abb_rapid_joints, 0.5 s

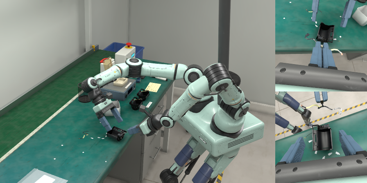R joints 31 68 74 64 135 -93 -97, 418 -106 836, -37 53 -77, 82 58 0, 86. L joints 12 28 21 130 133 22 -12, 369 -7 845, 47 -67 -57, -82 -57 0, 6. Torso joints 279. Camera 985 1323 1774, -39 -81 -44, -91 41 4
T_ROB_R: MoveAbsJ [31.5,68.0,73.6,64.3,135.0,-92.8,-96.7], vmax, fine, tool0;
T_ROB_R: g_MoveTo 86.2;
T_ROB_L: MoveAbsJ [11.5,28.1,20.7,130.2,133.3,22.0,-12.0], vmax, fine, tool0;
T_ROB_L: g_MoveTo 6.1;
Set_torso [278.6];

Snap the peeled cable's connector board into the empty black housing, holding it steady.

T_ROB_R: MoveAbsJ [33.8,68.7,73.1,66.4,134.5,-89.0,-94.5], vmax, fine, tool0;
T_ROB_R: g_MoveTo 80.2;
T_ROB_L: MoveAbsJ [11.4,28.2,20.7,130.2,133.4,22.0,-12.1], vmax, fine, tool0;
T_ROB_L: g_MoveTo 5.0;
